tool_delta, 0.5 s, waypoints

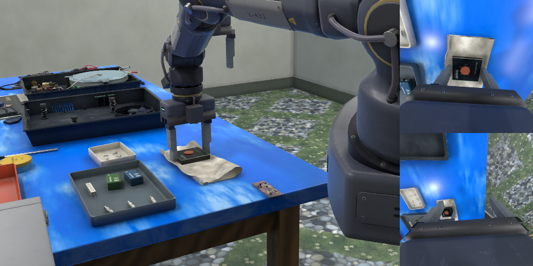R 10 212 1210, 0 100 0, 91 0 42, 110. L -39 371 1037, 0 100 0, 90 0 43, 68. Camera 389, -1 30 95, 100 5 0

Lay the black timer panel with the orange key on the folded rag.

R500500500500500501500 L500500501500500500514
